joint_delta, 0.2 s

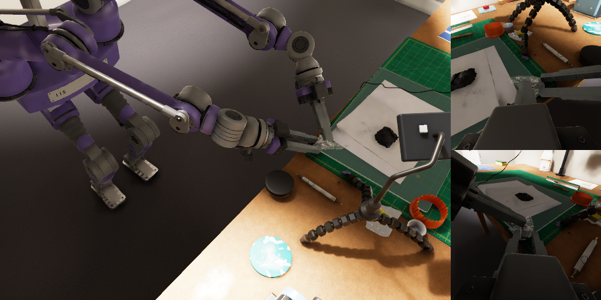R joints -18 64 94 59 31 -71, 772 212 20, 62 68 -39, 74 -67 0, 22. L joints 14 52 97 53 44 -67, 785 250 28, 73 -37 -57, -45 -89 0, 0. Torso joints 161. Camera 978 -349 762, -40 43 -81, 74 67 0

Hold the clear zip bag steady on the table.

R498515486498498502497 L499504498497502502502
